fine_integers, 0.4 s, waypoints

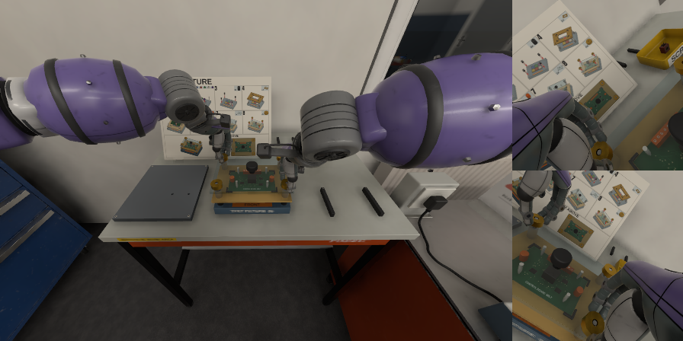R 505 -77 112, 0 0 -100, 100 -1 0, 25, tips 11 26 124, 24 66 126, 6 65 125, -10 41 60. L 618 99 112, -1 1 -100, -97 23 1, 21, tips 17 -29 124, 23 -64 125, 6 -65 125, -10 -41 59. Base. Head 0 40. Camera 200 0 407, 76 0 -65, 0 -100 0
50478,-7750,11206,-22313,-22091,-40,2485,1052,2582,12450,2399,6636,12580,576,6496,12536,-985,4101,5996,61830,9877,11177,-19472,24630,168,2079,1697,-2878,12398,2331,-6412,12496,551,-6502,12480,-976,-4057,5888,0,0,0,6,7040

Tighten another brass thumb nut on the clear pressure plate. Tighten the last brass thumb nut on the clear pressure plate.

50491,-7724,11204,-22316,-22094,-29,2422,1051,2619,12444,2394,6654,12581,587,6539,12513,-987,4114,6055,61899,9907,11180,-13391,28454,26,602,1273,-3904,12150,2250,-5930,12345,565,-6005,12283,-980,-4235,5553,9,-5,-2,0,7039
